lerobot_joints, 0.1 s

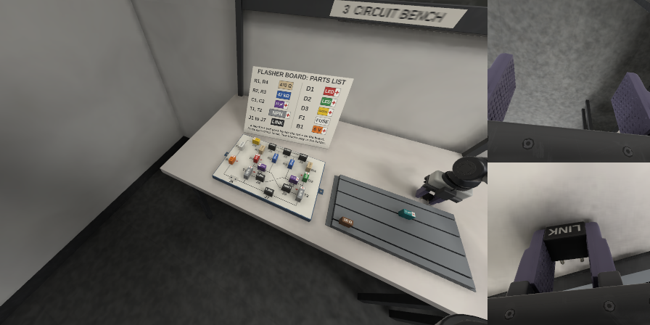R joints 68 110 -96 83 101 -65 -143, 190 -771 -5, 0 0 -100, -92 -40 0, 32. L joints 116 62 -100 85 101 -104 64, 526 452 263, 0 0 -100, 64 -77 0, 94. Torso joints 229. Base. Head -25 52. Camera 228 -32 552, 56 -26 -79, -42 -91 0
{"right_j1.pos": 67.7, "right_j2.pos": 110.0, "right_j3.pos": -95.8, "right_j4.pos": 83.4, "right_j5.pos": 101.3, "right_j6.pos": -64.5, "right_j7.pos": -143.2, "right_grip.pos": 34, "left_j1.pos": 116.2, "left_j2.pos": 61.9, "left_j3.pos": -100.3, "left_j4.pos": 85.4, "left_j5.pos": 101.1, "left_j6.pos": -103.7, "left_j7.pos": 63.5, "left_grip.pos": 100, "t1.pos": 229.4, "forward.pos": 0.0, "left.pos": 0.0, "turn_left.pos": 0.0, "pan.pos": -24.9, "tilt.pos": 51.9}

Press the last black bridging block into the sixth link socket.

{"right_j1.pos": 67.6, "right_j2.pos": 110.8, "right_j3.pos": -94.5, "right_j4.pos": 84.2, "right_j5.pos": 101.0, "right_j6.pos": -65.7, "right_j7.pos": -142.9, "right_grip.pos": 1, "left_j1.pos": 116.2, "left_j2.pos": 61.9, "left_j3.pos": -100.3, "left_j4.pos": 85.4, "left_j5.pos": 101.1, "left_j6.pos": -103.7, "left_j7.pos": 63.5, "left_grip.pos": 100, "t1.pos": 229.5, "forward.pos": 0.1, "left.pos": 0.0, "turn_left.pos": 0.0, "pan.pos": -24.9, "tilt.pos": 51.9}
